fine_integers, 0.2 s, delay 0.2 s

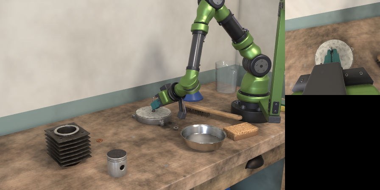R 387 76 59, 62 -54 -57, -65 -76 0, 7. Camera 250 1325 509, 14 -94 -31, -99 -14 -2
38701,7581,5883,23746,-8838,12345,657

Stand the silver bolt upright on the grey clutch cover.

38698,7578,5690,23820,-8831,12269,3957
